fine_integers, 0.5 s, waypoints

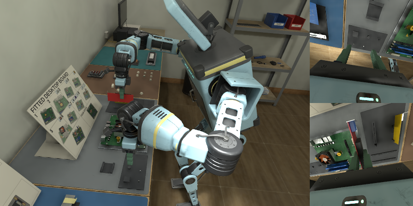R 495 -61 144, 0 1 -100, -21 -98 -1, 13. L 464 348 128, -1 1 -100, -21 -98 -1, 59. Base. Camera 492 896 764, -15 -81 -57, -99 14 7
49538,-6059,14385,-31159,3272,14,1287,46381,34797,12808,-31159,3324,214,5854,0,0,0

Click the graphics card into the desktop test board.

49098,869,8785,-31251,3270,20,48,46375,34694,12858,-31154,3325,94,5854,-2,5,-1
